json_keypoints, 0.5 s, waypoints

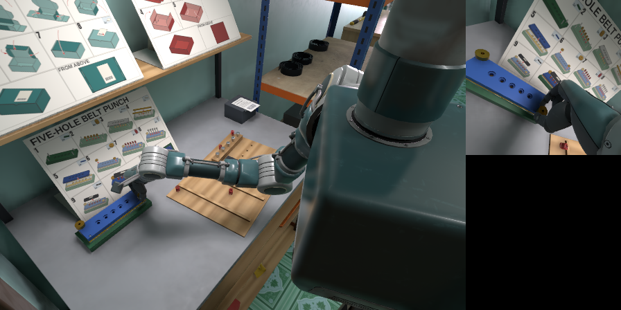R 571 -194 67, 1 0 -100, 91 -41 1, 7, tips 19 31 124, 16 63 126, 7 45 63, -10 43 56, -22 42 51. Base. Camera 141 265 736, 20 -73 -66, -96 -29 3
{"arm": {"points": [569.9, -194.5, 186.8, 558.3, -188.8, 66.7, 583.3, -199.9, 66.9], "thumb": [19.0, 31.5, 123.6], "index": [16.3, 62.9, 125.6], "middle": [6.5, 44.6, 62.5], "ring": [-10.1, 43.3, 55.6], "little": [-22.1, 41.6, 50.6]}, "base": [0.0, 0.0, 0.000]}

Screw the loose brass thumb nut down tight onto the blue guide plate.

{"arm": {"points": [569.9, -194.9, 186.8, 550.7, -186.8, 66.7, 589.8, -204.4, 66.9], "thumb": [15.9, 19.3, 123.8], "index": [15.2, 74.2, 124.8], "middle": [6.5, 43.6, 66.5], "ring": [-10.1, 42.3, 59.6], "little": [-22.1, 40.6, 53.6]}, "base": [-0.1, -0.1, 0.000]}
